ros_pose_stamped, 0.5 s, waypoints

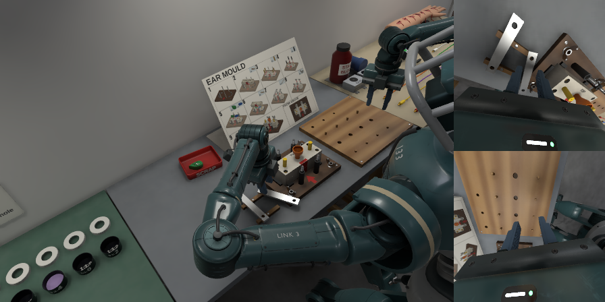R 338 -224 136, 0 0 -100, -96 -30 0, 38. L 380 219 49, -1 -18 -98, 40 -90 16, 30. Base. Camera -76 621 751, 63 -39 -67, -60 -79 -10
right_pose: {position: {x: 0.3378, y: -0.2240, z: 0.1361}, orientation: {x: 0.805, y: -0.593, z: -0.001, w: 0.001}}
right_gripper: {position: 0.0381}
left_pose: {position: {x: 0.3800, y: 0.2193, z: 0.0492}, orientation: {x: 0.975, y: 0.204, z: -0.022, w: 0.086}}
left_gripper: {position: 0.0300}
base: {forward: 0.0000, left: 0.0000, turn_left: 0.000}

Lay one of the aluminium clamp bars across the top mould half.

right_pose: {position: {x: 0.3378, y: -0.2241, z: 0.1361}, orientation: {x: 0.805, y: -0.593, z: -0.001, w: 0.001}}
left_pose: {position: {x: 0.3806, y: 0.2104, z: 0.0109}, orientation: {x: 0.975, y: 0.204, z: -0.020, w: 0.086}}
base: {forward: 0.0001, left: 0.0002, turn_left: 0.000}
